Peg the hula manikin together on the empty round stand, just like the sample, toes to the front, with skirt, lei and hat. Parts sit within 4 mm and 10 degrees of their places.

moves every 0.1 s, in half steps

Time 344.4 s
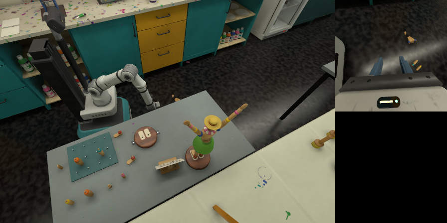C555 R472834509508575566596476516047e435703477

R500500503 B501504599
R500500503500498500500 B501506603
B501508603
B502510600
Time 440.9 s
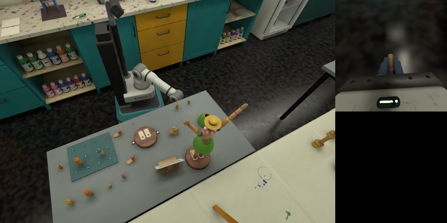C555 R499914457443572460443500582015e520781489

R497456502500502500500
R491428502498504501500
R481410502495508504500
R474392500491512505500
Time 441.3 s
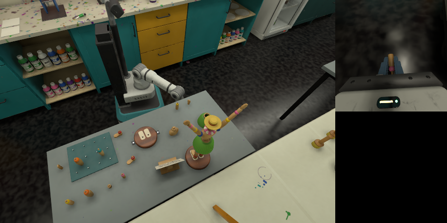C555 R496898457440570461446501584015e521767488

R472380497488516504500
R478374492484516502500
R487372490483516501500
R493372488482514499500
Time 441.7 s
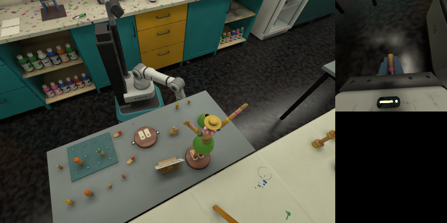C555 R492871455436566460456511589015e519743487

R496374485480514498500
R498374484481514495500
R500372484481512492500
R500372487480512490500
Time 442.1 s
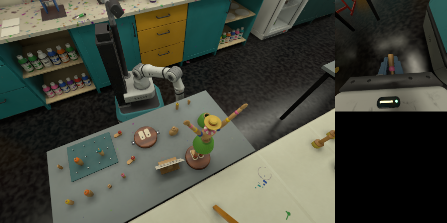C555 R492843452436563457465526590015e512719490

R499374488479514489500
R499376488479514486500
R498376491479514486500
R497374492479514483500
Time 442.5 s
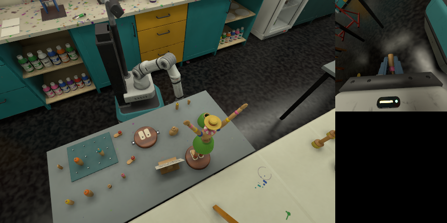C555 R491816450438563453478543588015e500696498

R495376494478514479500
R492376496477516477500
R490378500477516474500
R488378501478518472500
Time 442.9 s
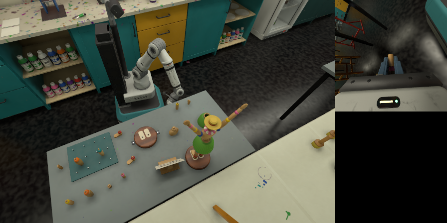C555 R489789450445567449498560580015e481676511

R486378501479520466500
R487378500478520462500
R488378501480522458500
R492380499480524452500
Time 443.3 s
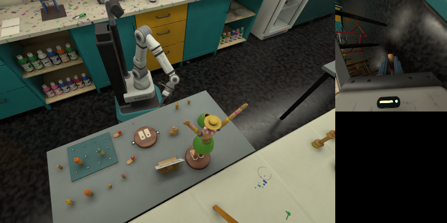C555 R487762450458573446530567568015e457663527

R497382492480524445500
R503388485482524441500
R512392476483524440500
R522400463485522438500
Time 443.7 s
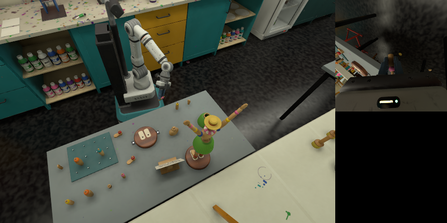C555 R488737447483579441569552551015e438660543

R529408447485522438500
R536420426488522439500
R538432409488522439500
R533460396488522446500
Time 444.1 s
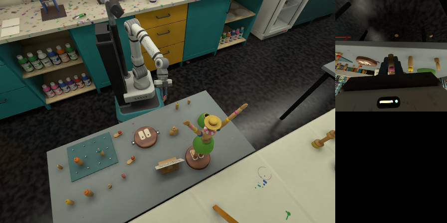C555 R495721430508575435592518533015e437660544

R526488396490520455500
R516518419494514469500
R507532454496508482500
R502526480
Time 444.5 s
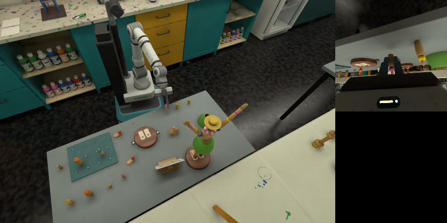C555 R498724415517570431597500524015e443661534

R501510494
R500502500500500500500
hold
R500504500
R500516500500500497500
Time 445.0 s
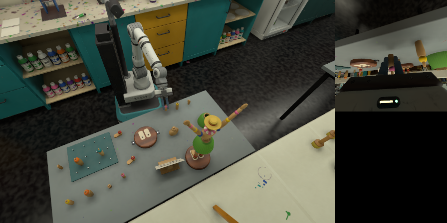C555 R498725415517570431597500524015e443661533

R499528498501500494500
R497528500
R498522501
R501514502
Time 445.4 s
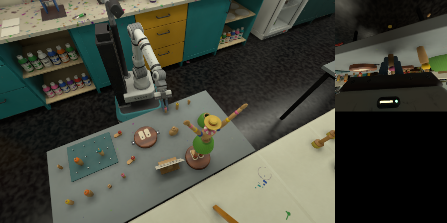C555 R498731414519570431597498524015e444661532

R500508500
R500504500
R500502500
hold
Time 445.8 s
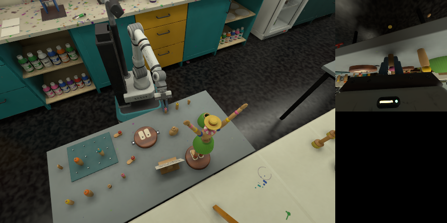C555 R498732414519570431597498524015e444661532

R500502500
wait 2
R500502500503500500528
hold
R500502500500500500500
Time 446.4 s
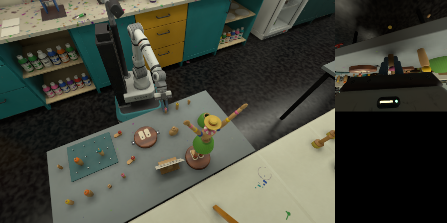C555 R498732415519570431597498524019e444661532

hold
hold
hold
hold
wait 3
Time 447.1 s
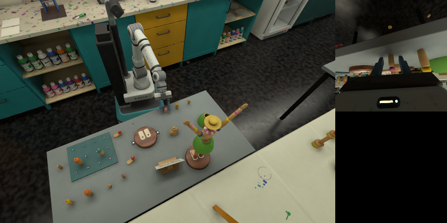C555 R498732414519570431597498524043e444661532

R496482518
R491462537
R486450554501500502500
R486456559504500502500
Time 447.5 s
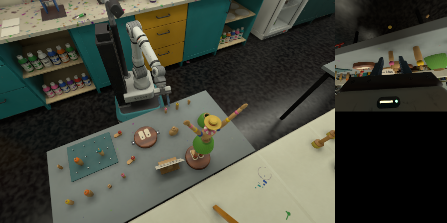C555 R496727420519570431597498524043e440660539

R491484573513496507500
R500524584523492513500
R510562591531488517500
R518586595536484520500
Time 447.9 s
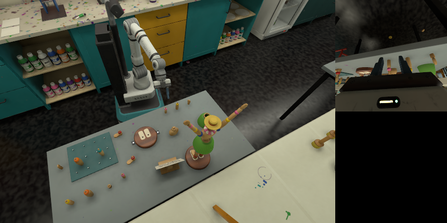C555 R496729439516581443596502529043e435660547

R525602590540482522500
R530608583539480520500
R534610580539480518500
R536608579538480516500
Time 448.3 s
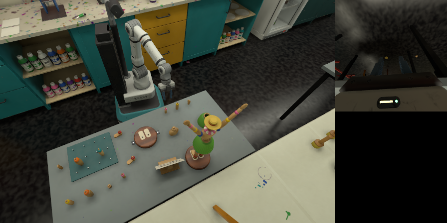C555 R501748455510593466591506542043e440660540

R538608574537482514500
R539608573537484512500
R543608571536486510500
R544606570535490509500
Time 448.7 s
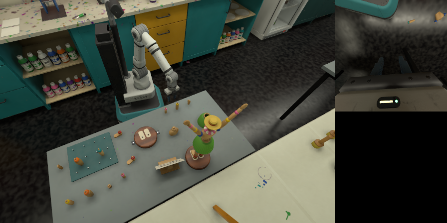C555 R511774473502600496583501555043e454663528

R547606567533494507500
R548604564532496505500
R546606563531500504500
R547606560529506505500
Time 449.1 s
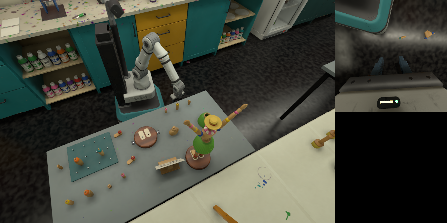C555 R521797487496598520582492557043e474671515

R548606559529510505500
R550608557526512505500
R549608556525514503500
R546608556524518504500
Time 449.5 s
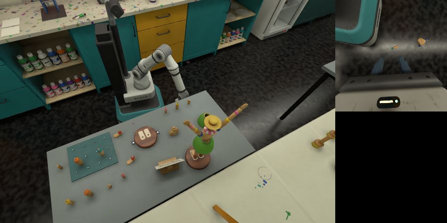C555 R530817499495593537586486549043e494687505

R546610553524520504500
R545612551522522506500
R541608549521524507500
R537600547519524505500
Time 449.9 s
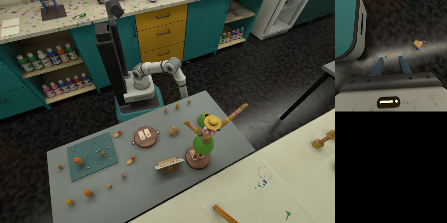C555 R541843511498584555594483531043e511709499

R528582536515522503500
R520560525510516503500
R510532513
R502512503500504500500
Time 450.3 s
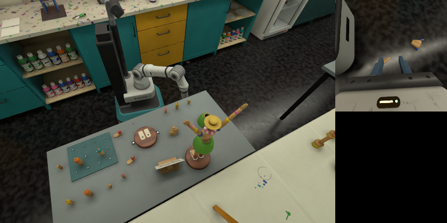C555 R545856518502579561597483519043e518722497

hold
hold
hold
B501500505
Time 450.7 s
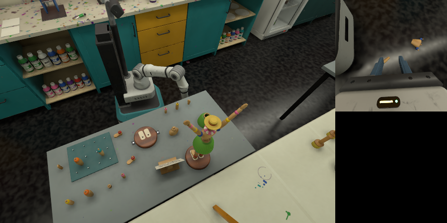C555 R545857517503579561597483518043e518722497

B503500515
B506500528
R501500502 B508501542
B510501555
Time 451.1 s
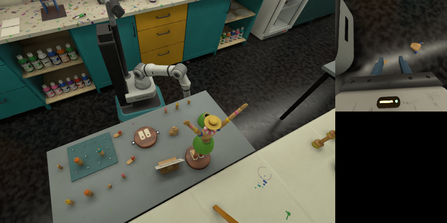C555 R550856525499579561596483524043e522722502

R500500503 B512502567
R500500503500498500500 B515503578
B516505588
B518506595
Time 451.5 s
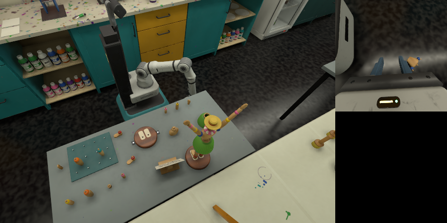C555 R557856550488579560589483541043e533722520

B518507598
B518509598
R498500501 B518512596
B519515593
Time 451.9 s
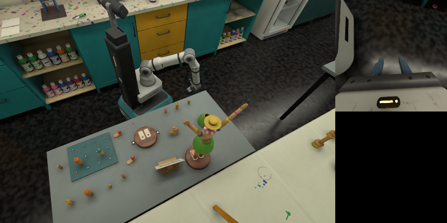C555 R558856585473579555576483563043e544722550

B519517588
B518518584
B518522576
B517523568
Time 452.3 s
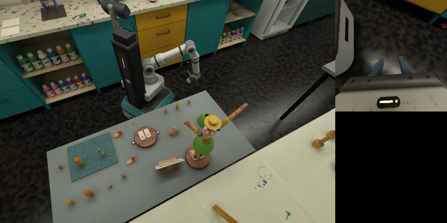C555 R553856615461579547559483579043e546722579

R502500499 B517526560
B515527551
B513528541
B511530529
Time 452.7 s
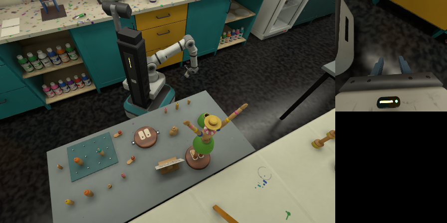C555 R546856634455579541548483586043e545722600

B508531515
R502500499 B505531500
R502498496501502502500 B505532492
B510532483
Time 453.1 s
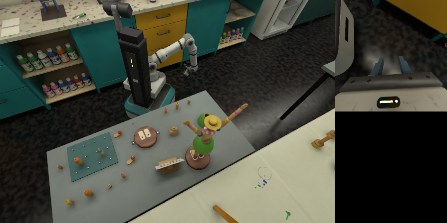C555 R545856640453579540545483588043e544722605

R500500500500500500500 B517531468
B524530448
R502500499 B531529426
B539526406
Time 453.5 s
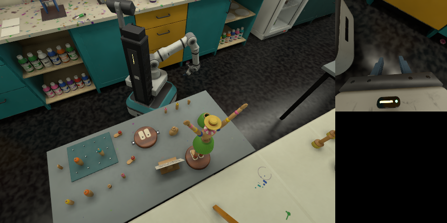C555 R554856644456579542550483585043e550722610

R502500499 B544524392
R502500499500502500500 B549521380
R500500497 B552517369
B556512363
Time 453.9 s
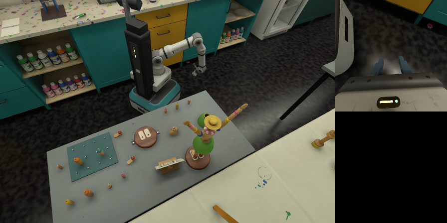C555 R575857641465579550565483574043e564722608

B557509358
R503500500 B557505358
R502500499 B555502361
B552498370
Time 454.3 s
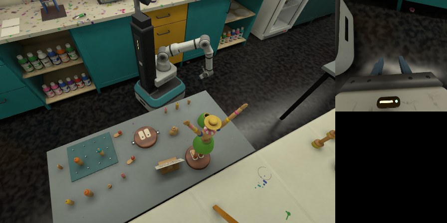C555 R597856631476579556579483558043e581722600

B546496381
B539494399
B534490427
R500500503 B526488449
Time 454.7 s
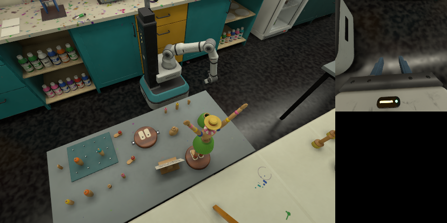C555 R615857610492579561592483535043e591722587

R500500503500498500500 B515487473
R500500503
R501498504
R500498503
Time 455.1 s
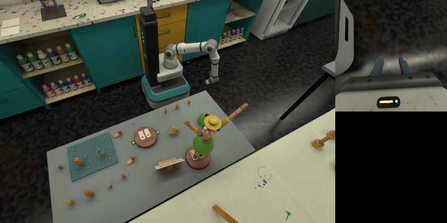C555 R617857609493579561593483533043e593722584

hold
hold
hold
hold
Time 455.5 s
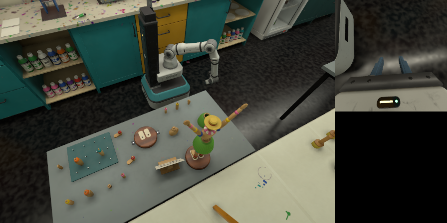C555 R616856609493579561593483533043e593722585

hold
R491508479501506502505 B500500500
R481516454504512505500
R467526429505518509500
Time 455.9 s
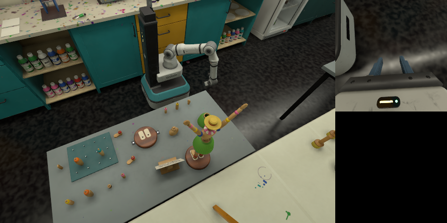C555 R614859602495578563595485527048e591724580

R456532415505522509500
R445538406506524511500
R439540406506526511500
R436542408506526508500
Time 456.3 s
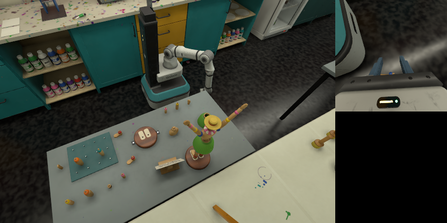C555 R601867582501575567599491508048e584732560

R431540412506526508500
R426542415505524509500
R424544419502524509500
R423544421501524507500
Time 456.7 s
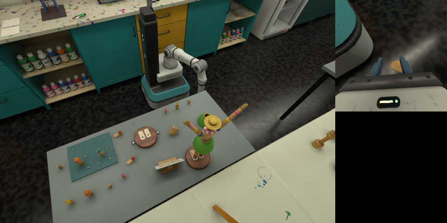C555 R585877563510573568599497489048e569742542

R420544420501524507500
R420546420499526506500
R420546423497526505500
R420546423497528505500
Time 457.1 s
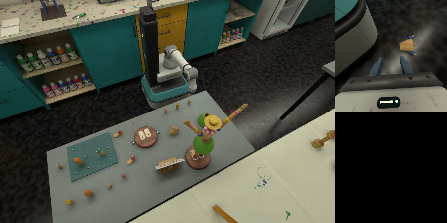C555 R567887546520573565595501470048e550752528

R418546422494528505500
R417544420492530503500
R417540420492532503500
R418538424492534503500
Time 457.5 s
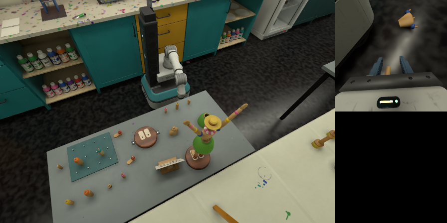C555 R549896529533577555585501448048e528760520

R423536434492532503500
R441530450494526502500
R459524466497520502500
R479514483
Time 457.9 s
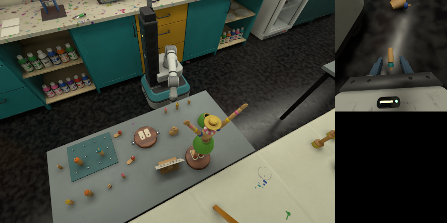C555 R537902519541579546574500433048e512766517

R493506495498504501500
hold
hold
R501516504499502498500
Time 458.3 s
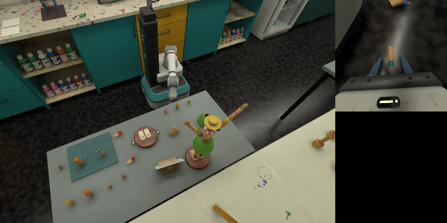C555 R537902519541579545574500433048e512767517

R500534510
R505536513500502500500
R511528514
R511524514
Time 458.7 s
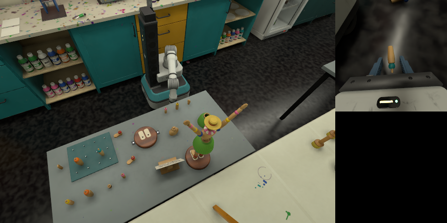C555 R538909521542579545573500431048e512773518

R510522513
R510518510
R510516510
R507510505
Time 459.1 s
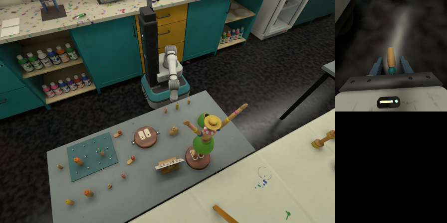C555 R540914524542579545573500431048e514777519

hold
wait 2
R498498501500500500460
R500498500500500500460
R500500500500500500460
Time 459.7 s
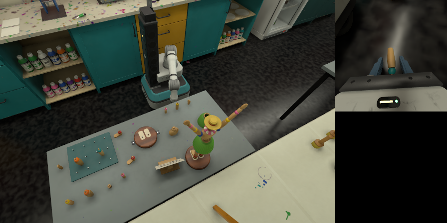C555 R540914524542579544573500431042e514777519

R500500500500500500460
R500500500500500500463
hold
hold
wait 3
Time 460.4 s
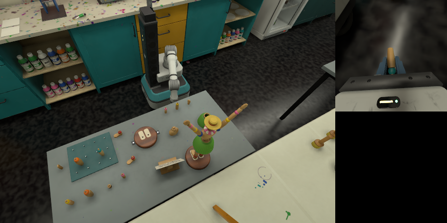C555 R540914524542579545573500431022e514777519

R500478500
R499456498
R493440491497494500500
R488430484496488498500
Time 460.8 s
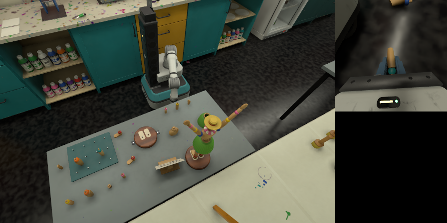C555 R540906523542579544574499433022e514769518

R479414470492480496500
R471400459488472497500
R464394454486466498500
R463394453486464498500
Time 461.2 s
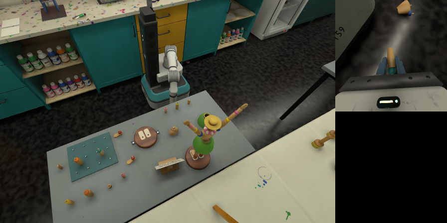C555 R534885515535583544585492448022e512748518

R463394453484464500500
R460392452484466502500
R457394452485466504500
R457396452484466505500
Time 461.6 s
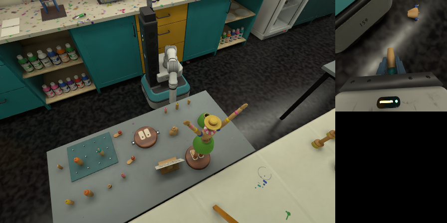C555 R525862505523588542596488473022e510727523

R457396452483468508500
R457394452483470508500
R456394453485472510500
R455396452484472512500
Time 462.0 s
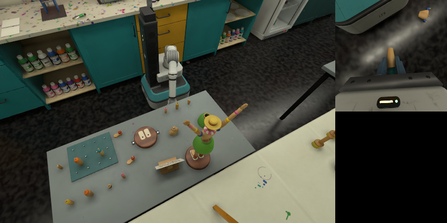C555 R515839495509594533600492497022e509709531

R456396450483474514500
R456394450483478514500
R456392450481480515500
R456394450481482515500
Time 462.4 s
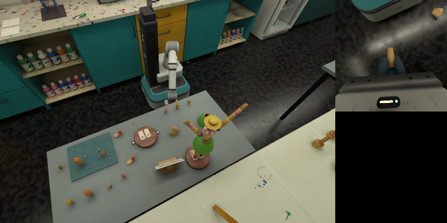C555 R505815484494598520599503515022e508696541

R457392452482484516500
R459392451481486518500
R461390450480488516500
R462390451478492514500
